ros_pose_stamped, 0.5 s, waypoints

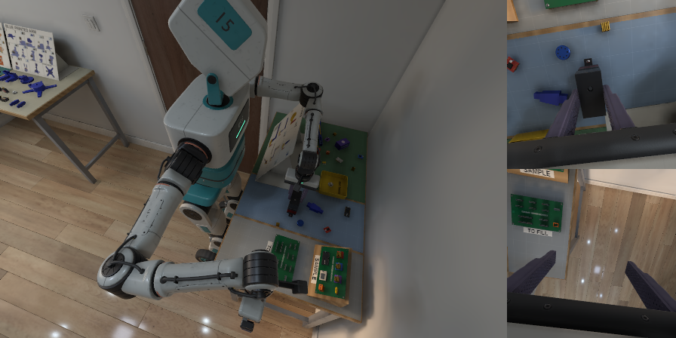R 358 -483 263, 0 0 -100, 0 -100 0, 128. L 409 -25 79, 0 0 -100, -100 1 0, 41. Base. Camera 368 -598 971, -16 59 -79, 95 30 3
right_pose: {position: {x: 0.3579, y: -0.4829, z: 0.2632}, orientation: {x: 1.000, y: 0.000, z: 0.000, w: 0.000}}
right_gripper: {position: 0.1280}
left_pose: {position: {x: 0.4094, y: -0.0246, z: 0.0793}, orientation: {x: 0.703, y: -0.711, z: 0.000, w: 0.002}}
left_gripper: {position: 0.0412}
base: {forward: 0.0000, left: 0.0000, turn_left: 0.000}

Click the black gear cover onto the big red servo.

right_pose: {position: {x: 0.3580, y: -0.4829, z: 0.2632}, orientation: {x: 1.000, y: 0.000, z: 0.000, w: 0.000}}
left_pose: {position: {x: 0.4096, y: -0.0243, z: 0.0738}, orientation: {x: 0.703, y: -0.711, z: 0.000, w: 0.002}}
left_gripper: {position: 0.0313}
